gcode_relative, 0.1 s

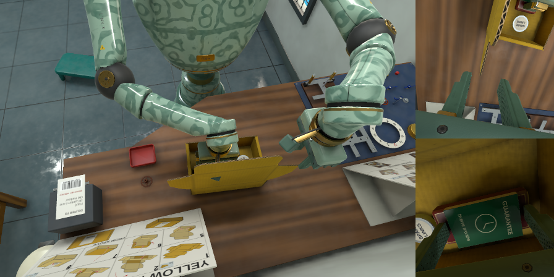R 453 0 39, 0 -1 -100, 1 -100 1, 99. L 535 179 251, -1 1 -100, -100 -2 1, 36. Base. Camera 709 -75 757, -43 7 -90, 12 99 2

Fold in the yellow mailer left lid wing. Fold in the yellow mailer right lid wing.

T1 G91 G1 X-0.5 Y0.0 Z5.3
